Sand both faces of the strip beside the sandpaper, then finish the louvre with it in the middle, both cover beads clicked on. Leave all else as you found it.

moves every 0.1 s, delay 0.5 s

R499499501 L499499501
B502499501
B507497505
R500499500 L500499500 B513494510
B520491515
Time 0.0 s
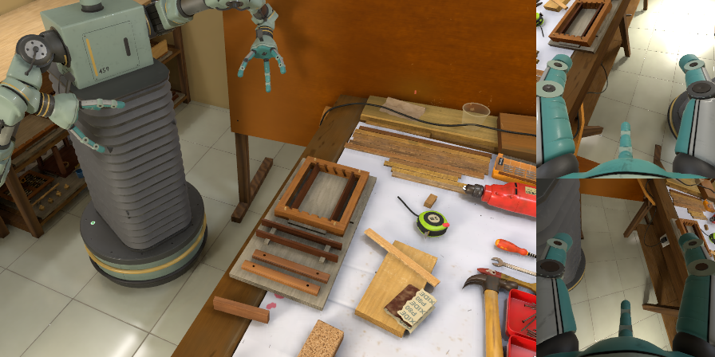C540 R381676523569557544554501416142t500418647i571541647m429541647e300700500 L490687604499556417406471482142t500582647i571459647m429459647e469612602

B527488519
B533485524
B539483528
B544481532
B548480535
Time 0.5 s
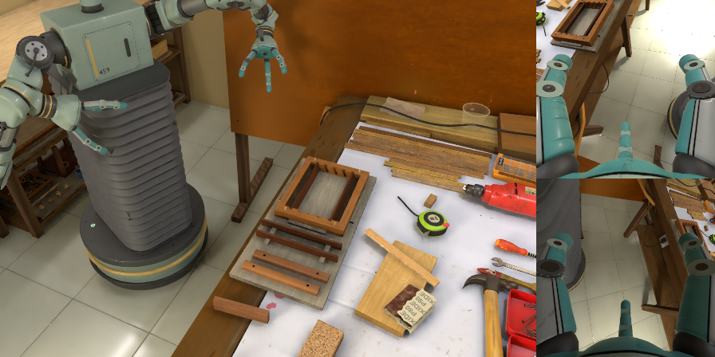C540 R384676521568558546555501417142t500418647i571541647m429541647e303700497 L492687604501556417406471480142t500582647i571459647m429459647e470612601

B552478538
B556477540
B558476541
B559475542
B560474544
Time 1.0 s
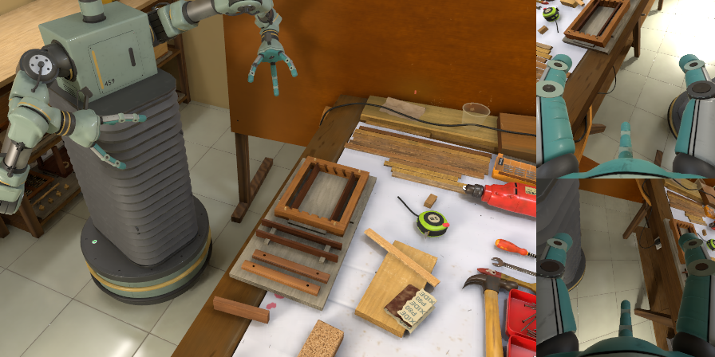C540 R401676503563557552563501423142t500418647i571541647m429541647e321700473 L500687596509556418409471470142t500582647i571459647m429459647e478612592

B561474544
B560475543
B558476542
B556477540
B552478538
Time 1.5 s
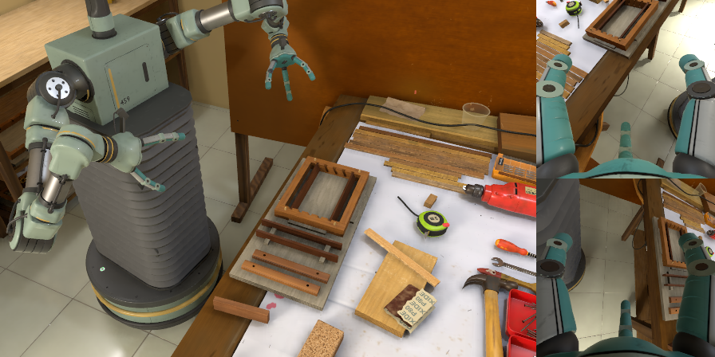C540 R429677481554557561575501433142t500418647i571541647m429541647e355700440 L513687588521556420415471457142t500582647i571459647m429459647e492612581

B548479535
B544481532
B539483528
B533486524
B527488520
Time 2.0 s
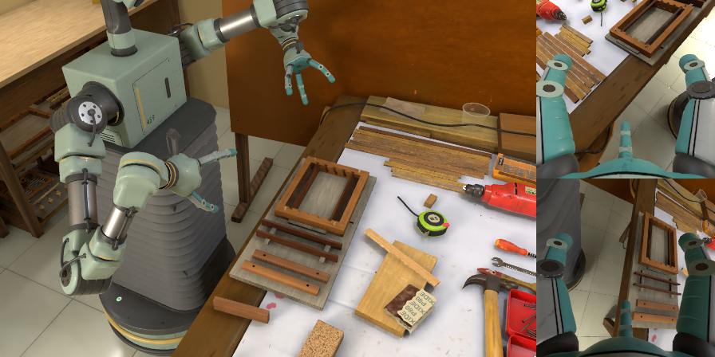C540 R462677463544557569584501446142t500418647i571541647m429541647e395700411 L528687582534556424422471444142t500582647i571459647m429459647e508612572

B521491515
B514494510
B507497505
hold
hold
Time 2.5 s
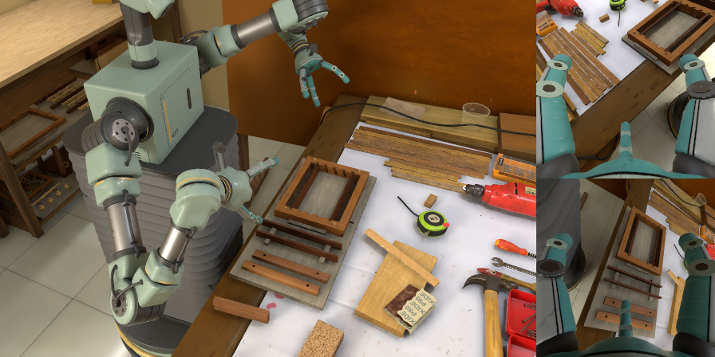C540 R486677453536557574589501455142t500418647i571541647m429541647e427700394 L539687579542556428429471436142t500582647i571459647m429459647e520612567

hold
hold
hold
hold
hold
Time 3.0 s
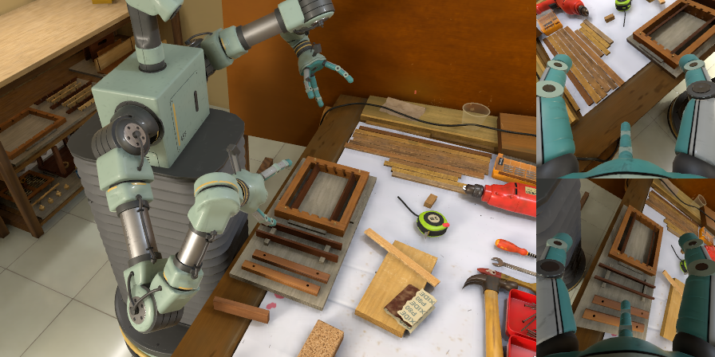C540 R492676452534557574591501458142t500418647i571541647m429541647e437700389 L541687579544556429430471434142t500582647i571459647m429459647e524612566

hold
R503500501500503502500t500505500i496498500m504498500 L492499507502502501500t500495500i495503500m505503500
R508501501499507504500t500512500i490494500m510494500 L483498514505505503500t500488500i489506500m511506500
R515503501499512507500t500511500i490494500m510494500 L471498525509509505500t500488500i490506500m510506500
R519504502499515509500t500509499i491495499m509495499 L462498532512512507500t500491500i491505500m509505500
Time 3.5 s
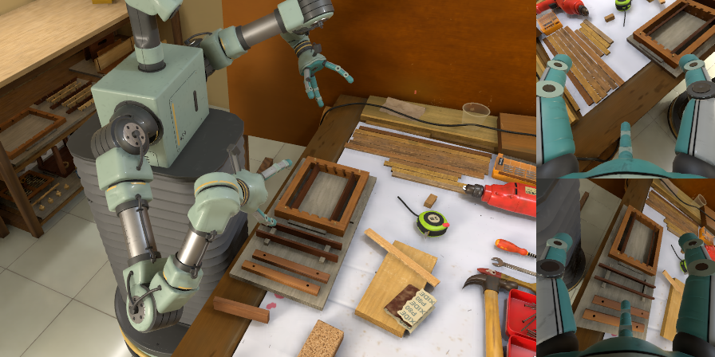C540 R492677452534557574591501457142t500418647i571541647m429541647e436700390 L541687579543556429431471434142t500582647i571459647m429459647e524612566

R522505502499518511500t500506500i491495500m509495500 L456498537514513509500t500494500i490506500m510506500
R523505502498519511500t500505500i490494500m510494500 L454498538515514509500t500495500i490506500m510506500
R524505501498520512500t500506500i490494500m510494500e522491504 L453497539515514509500t500495500i491505500m509505500
R524506501498520511500t500507500i490494500m510494500 L453497539515515509500t500493500i490506500m510506500
R524506502498520512500t500508500i490494500m510494500 L452495537514515511500t500492500i490506500m510506500
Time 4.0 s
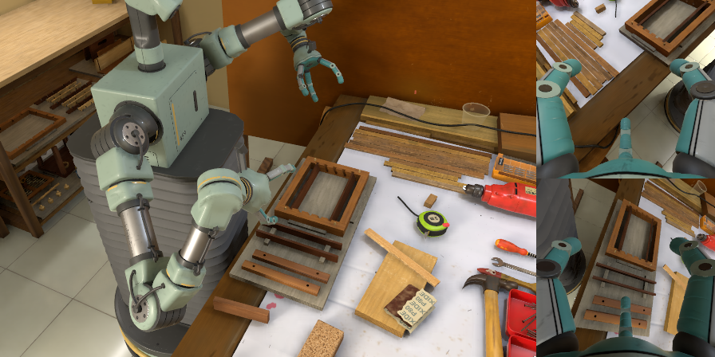C540 R496678452538560570586506449123t500430647i560535647m440535647e438699390 L534687585536563431427473437123t500570647i560465647m440465647e523611568

R524505502498519511500t500508500i490494500m510494500 L451493535513515512500t500492500i490506500m510506500e499500507
R524505501499519511500t500508500i490494500m510494500 L451488531510515514500t500492500i491505500m509505500e498498507
R524505501499519511500t500508500i489494500m511494500 L451484527508515515500t500491500i496502500m504502500e498498505
R524505502498520512500t500508500i489494500m511494500 L451481524506515516500t500491500i496502500m504502500e500500503
R524505502498520512500t500511500i494497500m506497500e523478504 L451480523505515517500t500489500e501502502
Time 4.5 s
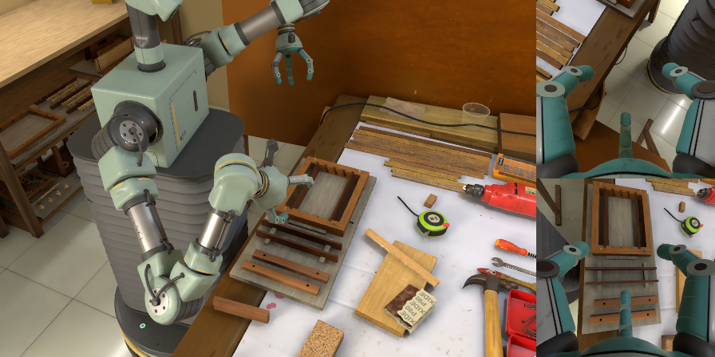C540 R507681452545569556564518426094t500440647i546526647m454526647e447695391 L513687603512581442418476448094t500560647i546474647m454474647e522609576

R524505502498520511500t500512500i495497500m505497500e520473501 L451480522505515518500t500495499i490506498m510506498e502505502
R524506501498519511500t500512500i497498500m503498500e518470500 L452478520504514518500t500497500i499501500m501501500
R525505500498519511500t500502499i498499499m502499499e519470502 L455473515503513518500t500498500
R525505500499519511500t500507498i489494496m511494496e520470505 L459466510501512519500
R525505501499520511500t500504500i499499500m501499500e521469507 L466457503498510521500i502499500
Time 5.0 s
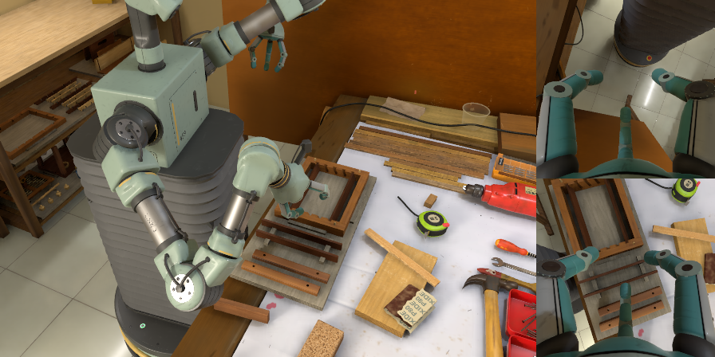C540 R519684453546579540534526410061t500453647i530517647m470517647e457689394 L490681616481587455414463464070t500546647i536479647m464479647e521608580

R525505501498519511500e522470510 L471449496496508522500
R524505501498519511500t500499500i502501501m498501501e523472514 L476444492495506522500
R524505501498519511500t500502500i502501500m498501500e523475517 L478443489494505521500
R524505501499520511500i501501500m499501500e524475520 L481442486494504521500
R525506501499520511500 L485442482493503521500
